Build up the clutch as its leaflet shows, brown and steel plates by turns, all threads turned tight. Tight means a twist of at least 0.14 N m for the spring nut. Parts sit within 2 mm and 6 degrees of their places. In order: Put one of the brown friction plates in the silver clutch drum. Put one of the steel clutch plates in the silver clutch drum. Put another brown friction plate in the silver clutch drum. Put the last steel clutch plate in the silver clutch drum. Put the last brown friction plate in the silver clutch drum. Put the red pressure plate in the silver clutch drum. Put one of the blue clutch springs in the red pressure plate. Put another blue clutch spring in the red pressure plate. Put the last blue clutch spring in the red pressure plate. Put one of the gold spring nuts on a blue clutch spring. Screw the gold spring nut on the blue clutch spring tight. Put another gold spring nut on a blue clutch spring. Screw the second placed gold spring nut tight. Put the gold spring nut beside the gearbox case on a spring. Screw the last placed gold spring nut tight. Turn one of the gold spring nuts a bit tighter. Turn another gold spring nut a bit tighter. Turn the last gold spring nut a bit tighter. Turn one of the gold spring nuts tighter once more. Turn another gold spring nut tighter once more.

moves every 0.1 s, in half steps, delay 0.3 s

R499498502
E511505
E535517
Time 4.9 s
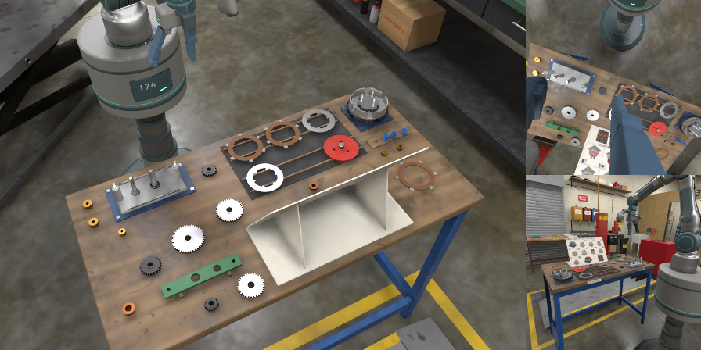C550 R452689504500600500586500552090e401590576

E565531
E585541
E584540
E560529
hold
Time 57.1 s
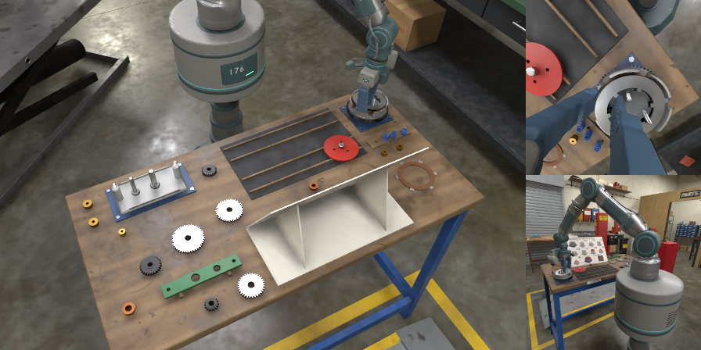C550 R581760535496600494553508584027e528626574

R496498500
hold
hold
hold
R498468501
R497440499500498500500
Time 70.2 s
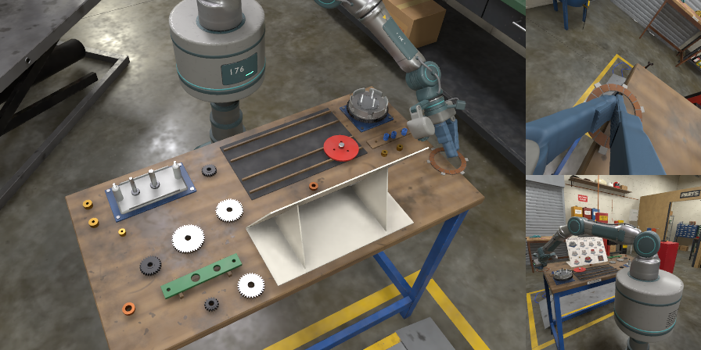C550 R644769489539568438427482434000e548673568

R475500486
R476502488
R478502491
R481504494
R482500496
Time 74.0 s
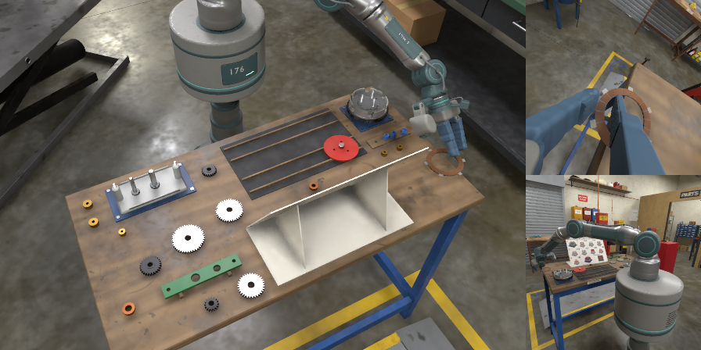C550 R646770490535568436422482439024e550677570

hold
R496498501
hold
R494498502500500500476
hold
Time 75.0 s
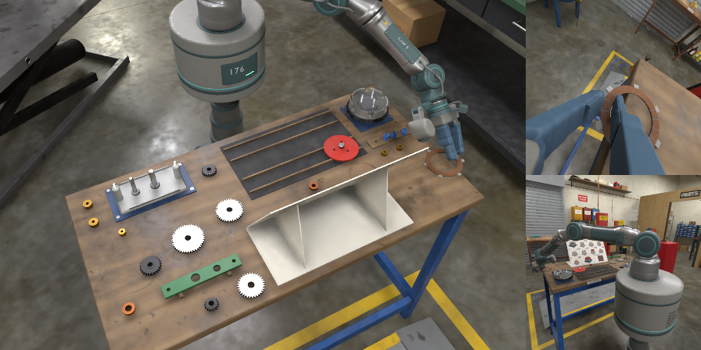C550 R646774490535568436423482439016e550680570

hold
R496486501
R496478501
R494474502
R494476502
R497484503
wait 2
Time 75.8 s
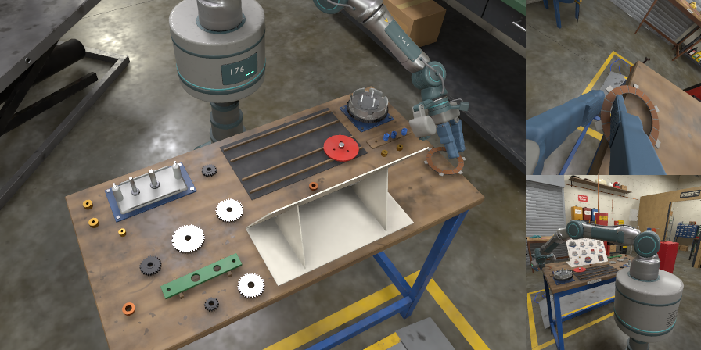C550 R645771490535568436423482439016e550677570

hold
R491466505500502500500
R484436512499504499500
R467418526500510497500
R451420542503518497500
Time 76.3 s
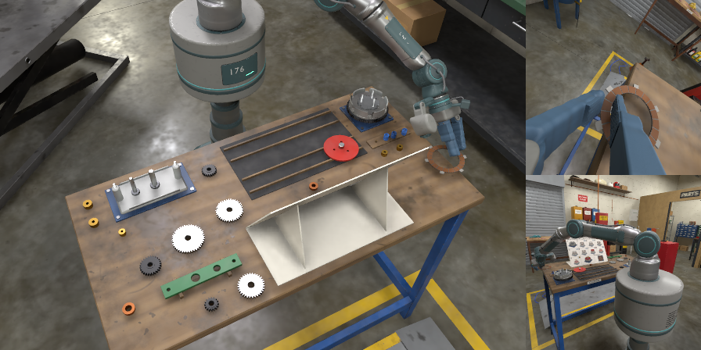C550 R646769490535568436423482439016e550676570

R441424551503522497500
R434434559501524499500
R428452565503528497500
R423468570504530495500
R420484572502532497500
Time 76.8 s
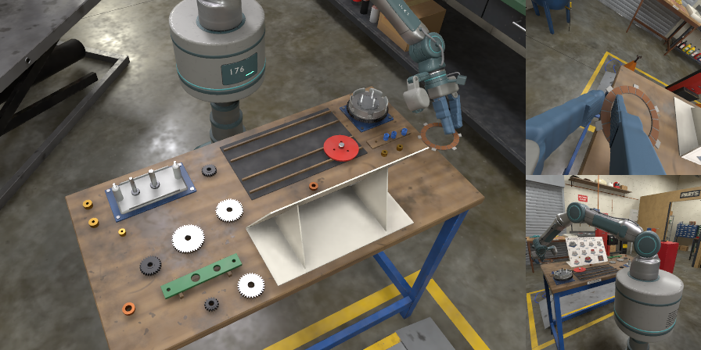C550 R637750498530568432416485448016e546652576

R418496573502532497500
R419504574502532496500
R420506575502532494500
R418510574504532495500
R422514571503532497500
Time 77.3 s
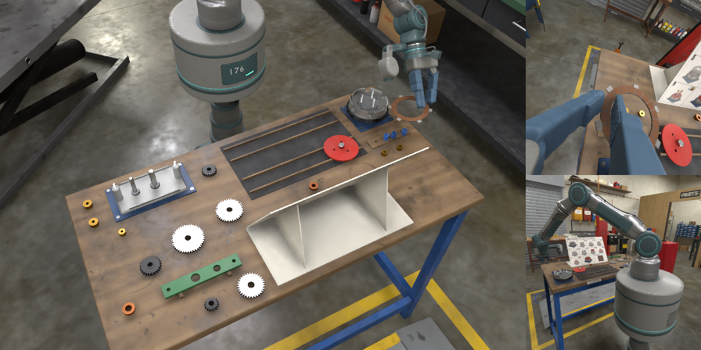C550 R617743516514568428405490472016e542634587

R437514560502526498500
R453510543502518498500
R472506522502510498500
hold
hold
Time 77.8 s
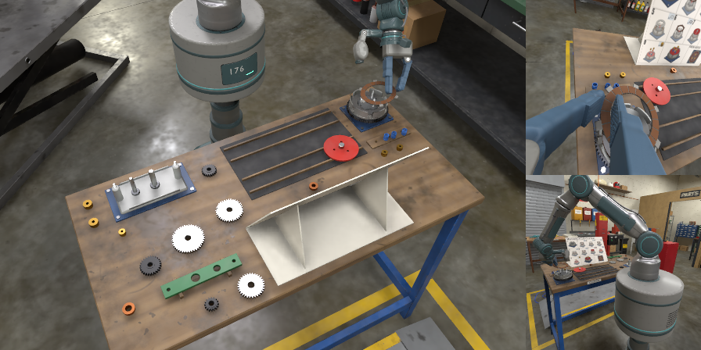C550 R598746535498568427400496498016e540628597

hold
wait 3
R498498502
R500500502
hold
hold
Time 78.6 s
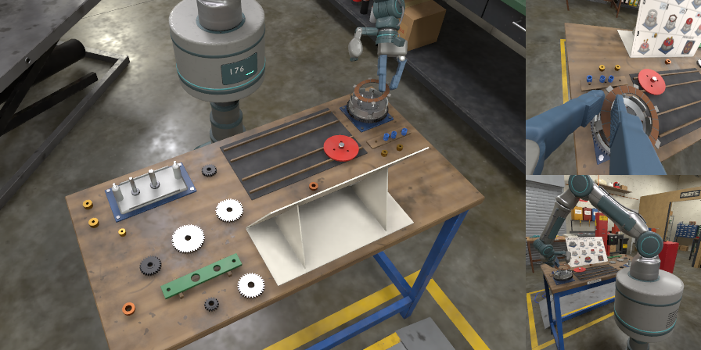C550 R595747537496569428400496502016e540627598

R496496500
hold
R496502500
R496514500498502502500
R496524500
R498528502
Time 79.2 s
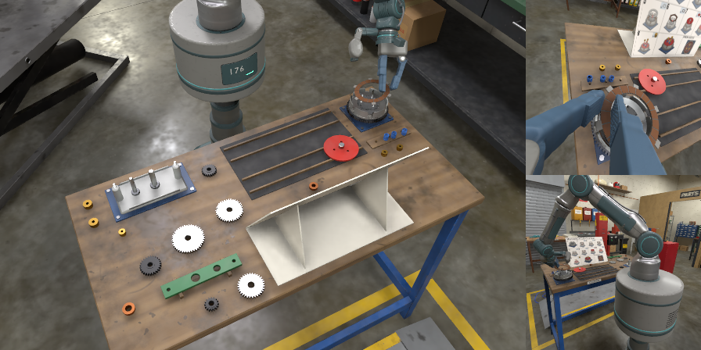C550 R595747538496569428400496502016e540628598

R496526502
R496518500
R496510500
hold
R498498502500500498510
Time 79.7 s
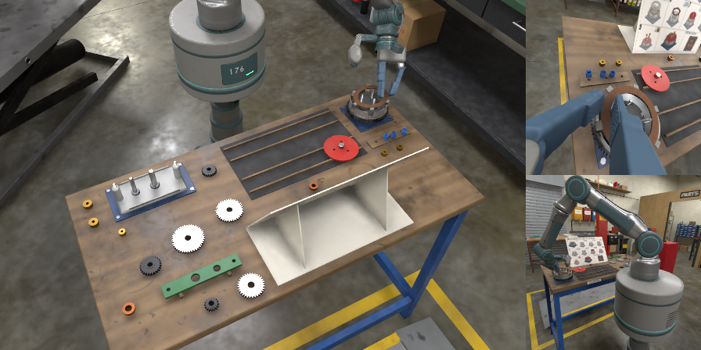C550 R595754538494568427400495503016e544633598

R498498502500500498506
hold
hold
R498496500
R496494500
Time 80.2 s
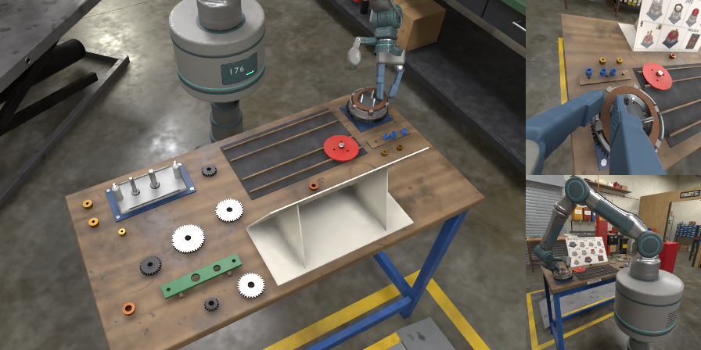C550 R595756538495568427400496503022e544634597

R496492500
hold
hold
hold
R496470500
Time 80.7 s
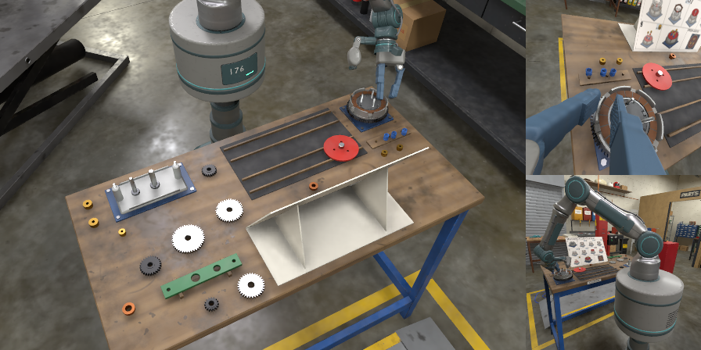C550 R595755537495568427400496503022e544633597

R496444500500500500505
R492440498504504494500
R486454492506510488500
R480474482512518476500
R474492474518524467500
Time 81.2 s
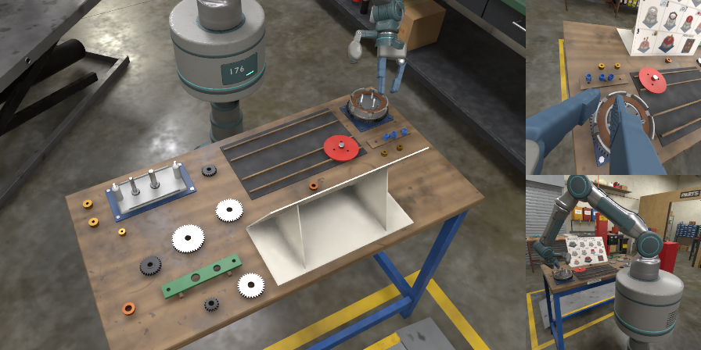C550 R594748537495569428400496503026e541629598

R469504469524530460500
R465512468525536456500
R465514466526540456500
R467514468527540457500
R466512467527540458500
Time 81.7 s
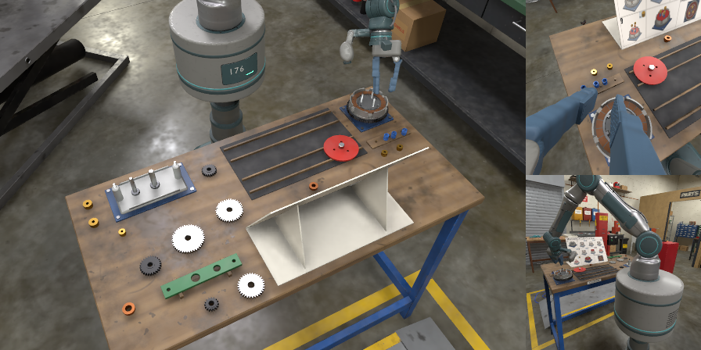C550 R588745531502580440406522526027e532620592

R465510467526542459500
R465510467525544459500
R467512468525544458500
R466512468526544460500
R468512467526544460500
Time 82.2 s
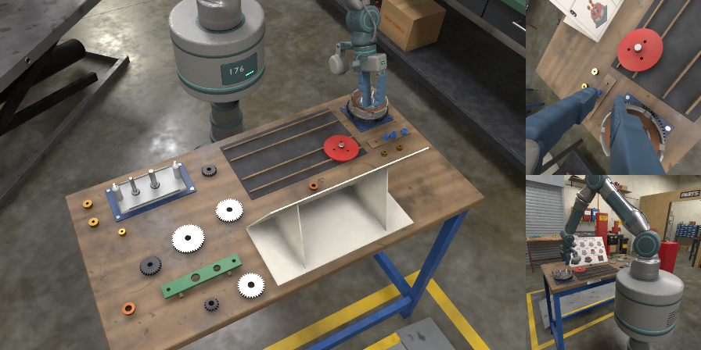C550 R580749521516589457439543566027e522616581

R467512466526544461500
R467512468525544462500
R467510470525544461500
R467510468528544460500
R469510467527544462500
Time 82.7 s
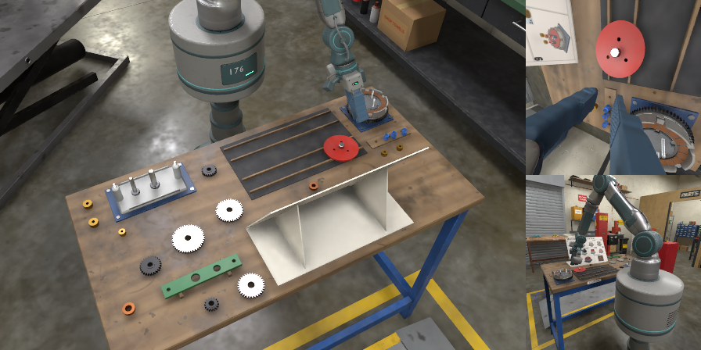C550 R572753512534589469489537592027e513615569

R469510469527542463500
R474506474522534469500
R480504479515524477500
R490500491508512488500
R497500499503504497500
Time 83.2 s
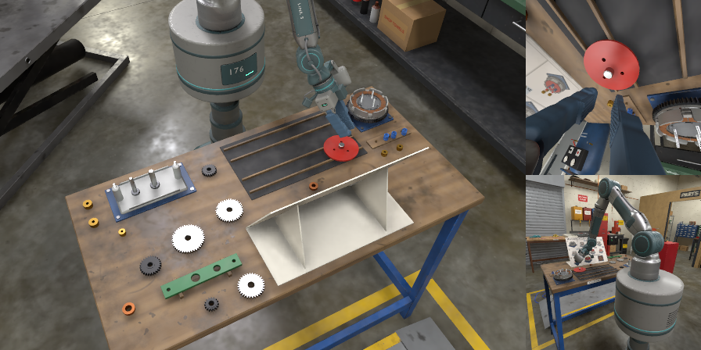C550 R564756503552581473536507593027e505619558

hold
R499498503
hold
R498496501
hold
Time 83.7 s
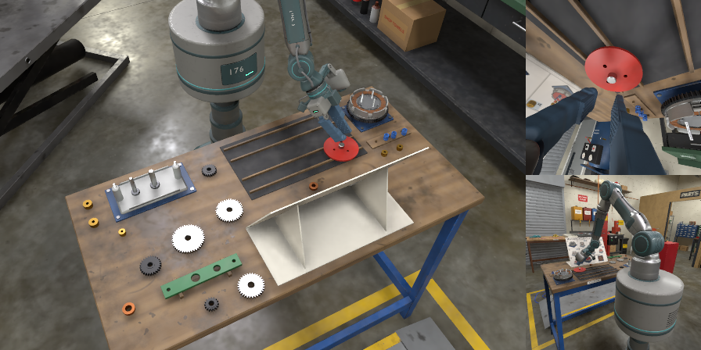C550 R562757501556579473544499590027e502621554

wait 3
R499498503
R500498504
hold
hold
R498498501
hold
R504508498
R511524495
R513536494
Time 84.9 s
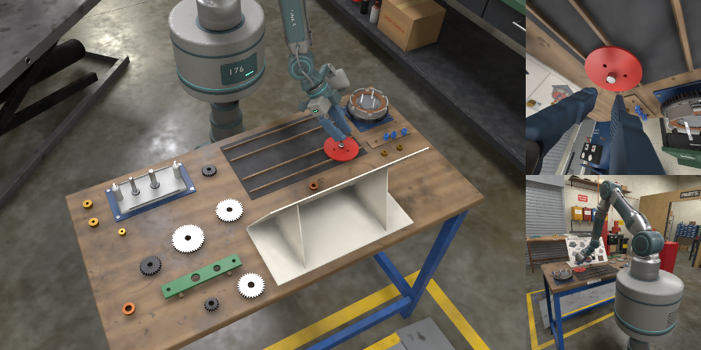C550 R563757501556579473544500590027e502621554

R505534497
R500526500
R499520503
R499514503
hold
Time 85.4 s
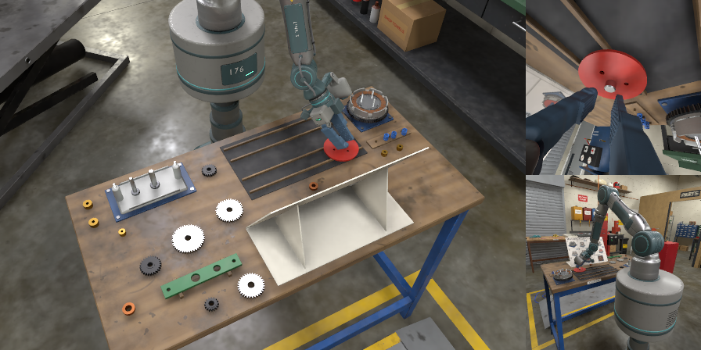C550 R565764499556579473544499590027e505626551

R498498501
hold
R498498501500500500473
hold
hold
hold
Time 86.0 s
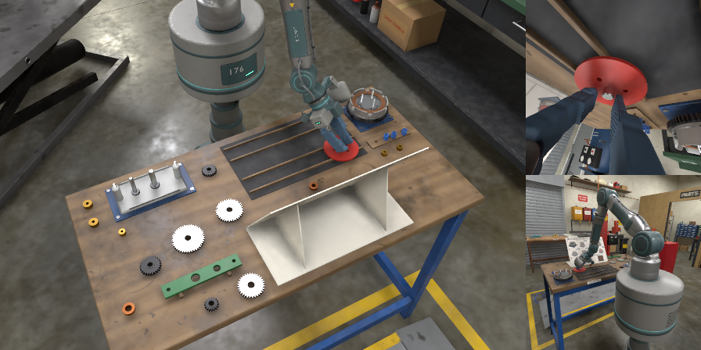C550 R565767499556579473544500590027e507629549

hold
hold
R500468504
R504438512499502498500
R517424534500510500500
R532428555500518500500
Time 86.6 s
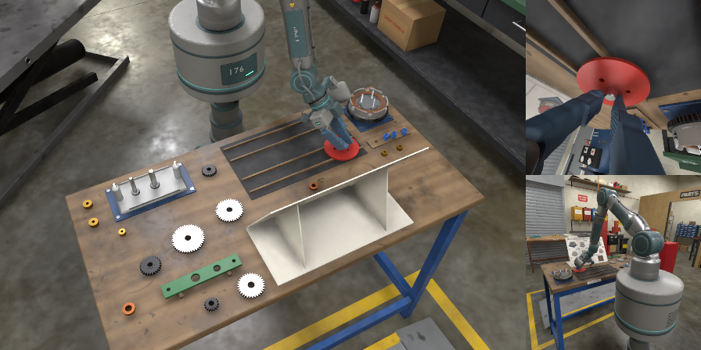C550 R565767499555579473544499590017e507629549

R544436569500522500500
R548448574500522500500
R547462575500522500500
R545476573500522500500
R545486571502522499500
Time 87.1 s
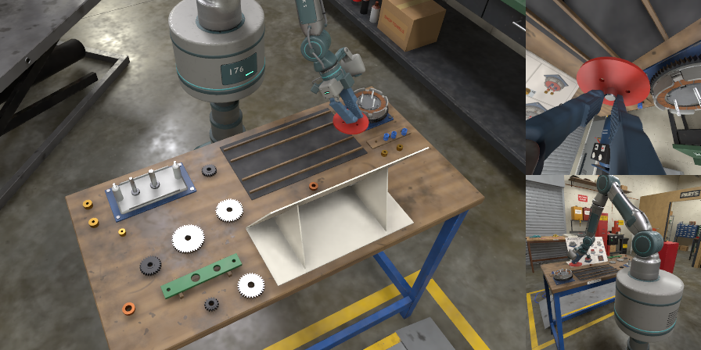C550 R572749512551578465556500583017e507615565

R545498572502522499500
R541504568501522499500
R533506558501518499500
R522504541501512499500
R507500519
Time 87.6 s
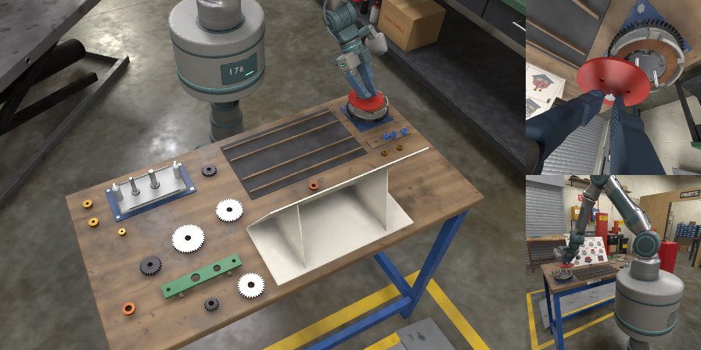C550 R585745531543579456572499569017e516611582

R499496504500502500500
hold
hold
hold
hold
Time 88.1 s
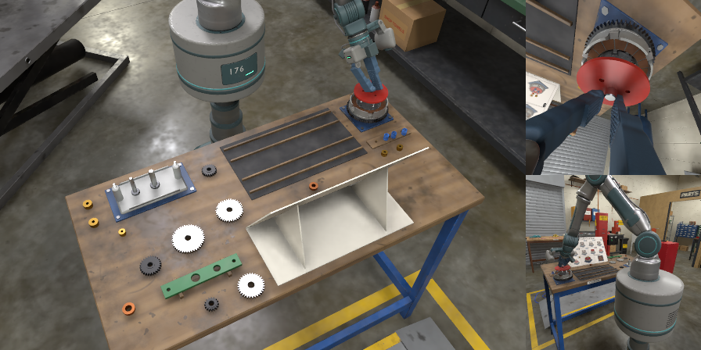C550 R590746538540579453577499563017e522612589

hold
R496496499
hold
R494496501
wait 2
R497498500
R497500500
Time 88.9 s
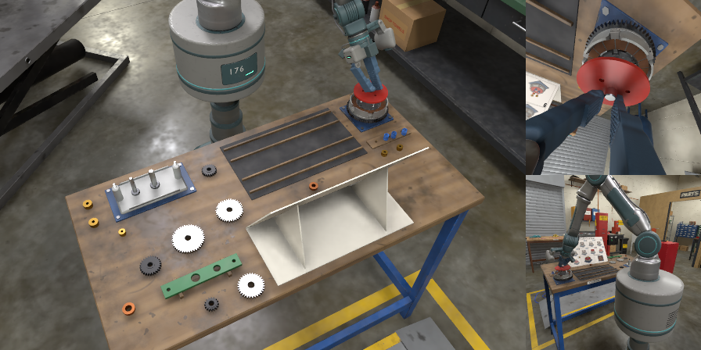C550 R589746538540579453577499563017e521612589

R497504500497502500500
R497508500
R499510502
R497508500
R497508500
R497508500
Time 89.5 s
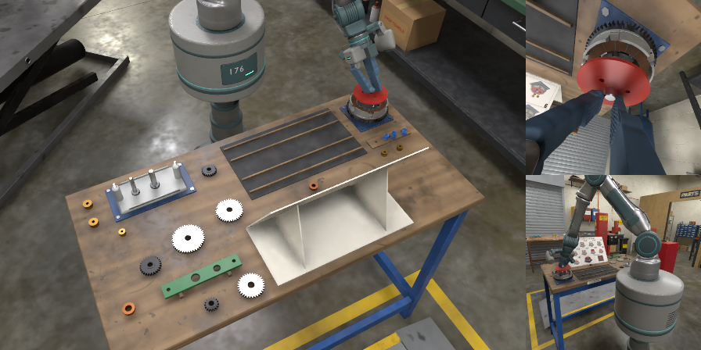C550 R589748538539578452578500562017e523613589

R497508500
R497508500
R496508502
R497508500
R497510500
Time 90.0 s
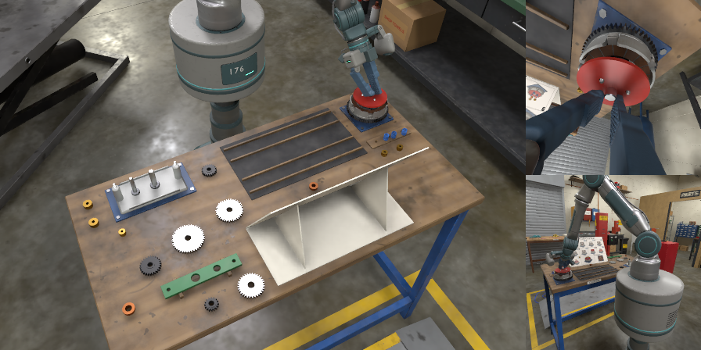C550 R590751538539578452578500562017e525615588

R497508500
R497508500
R497508500
R497508500
R497506500
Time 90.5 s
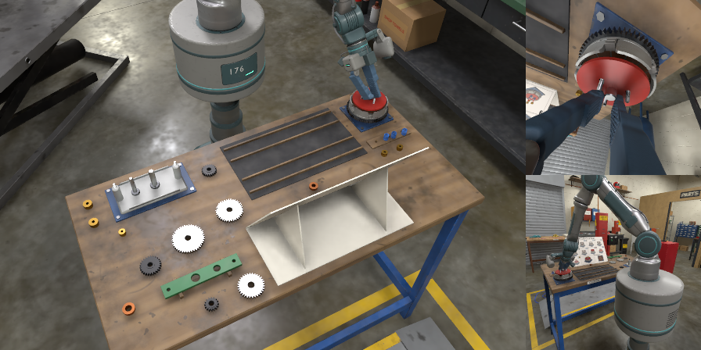C550 R590754538539578452578500563017e527617587

R497502500
hold
hold
R496500502500502500510
R496500502500502500505
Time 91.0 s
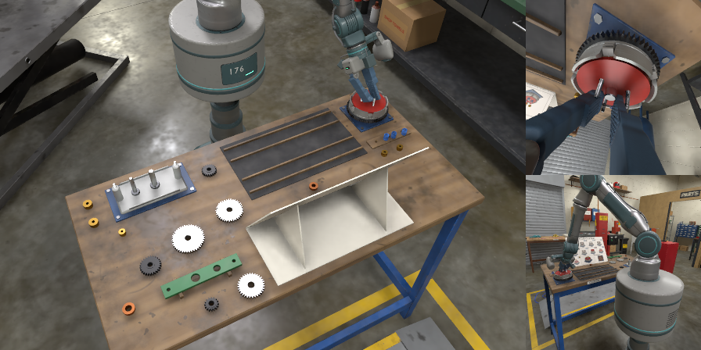C550 R590756538539578452578500563017e528619586

hold
hold
hold
hold
hold
hold
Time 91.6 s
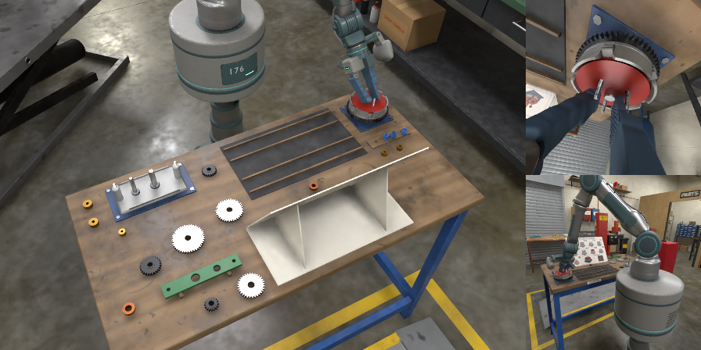C550 R589757538539578451579500562022e528619586

R497470500
R497442500500498500500
R500438497498494499500
R502454494498488499500
R510472485500478497500
R511488481500470497500
R509500479500466497500
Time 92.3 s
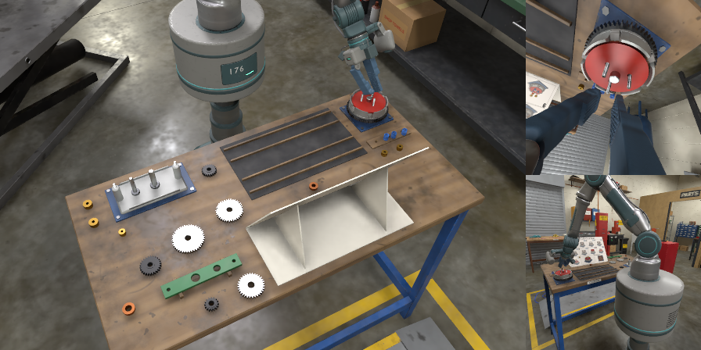C550 R590747538541578452576500564022e523613588

R511508479500464497500
R512510480500464497500
R513510481498462497500
R512512481498460497500
R512512480500458496500
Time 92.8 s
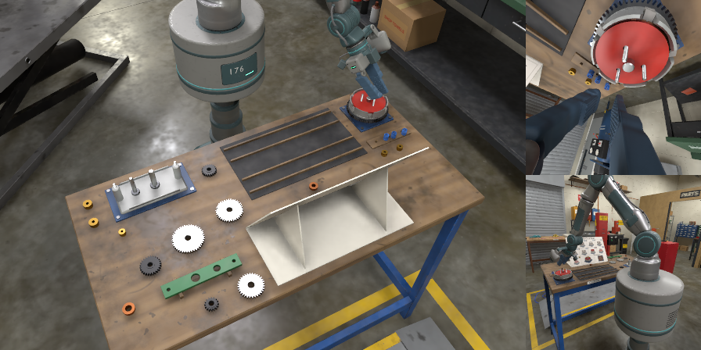C550 R593746532554577466554499584022e519613581

R513514479500456496500
R515516476499452496500
R517520471499444496500
R517522469499438496500
R515522467498434496500
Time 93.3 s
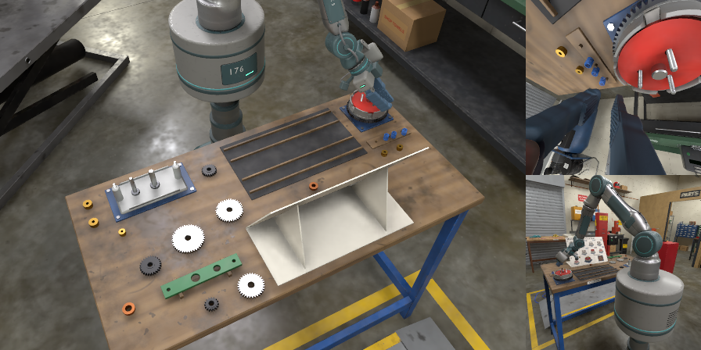C550 R598750526566575489519498598022e517620568

R512520469498438496500
R507516475499452496500
R503512484499468496500
R501504494499484497500
hold
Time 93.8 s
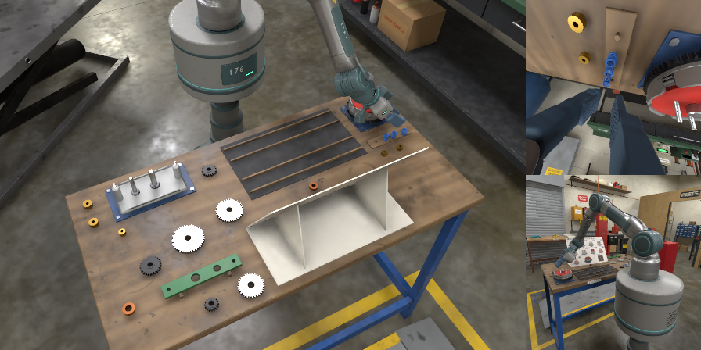C550 R603757517564572526463499593022e518638551

hold
hold
hold
hold
hold
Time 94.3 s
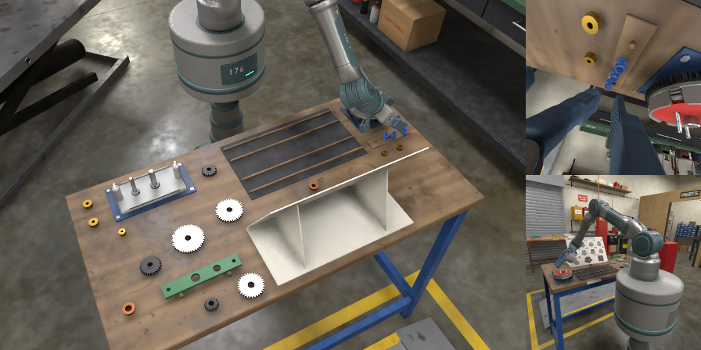C550 R603758516562572532454500589022e519644547

R499496502
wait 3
R503514506
R507532508
R508538506
R503534504
R499524502
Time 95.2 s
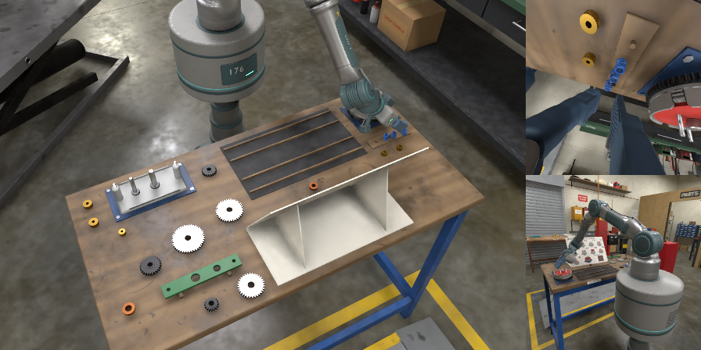C550 R604760516562572532454500589022e520645547

R497516501
R497506501
hold
hold
R497496501500500500478
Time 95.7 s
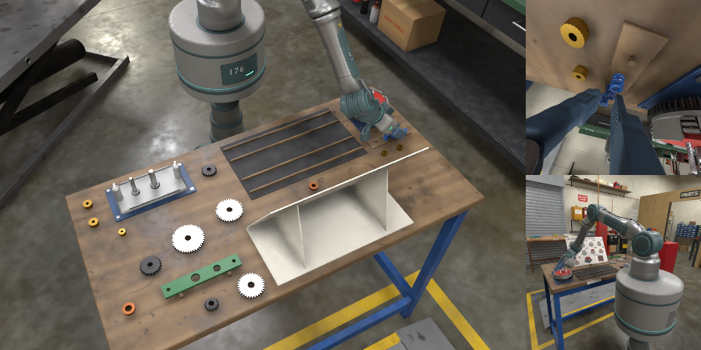C550 R605768517562572532454500589022e522652545

hold
hold
hold
hold
hold
hold
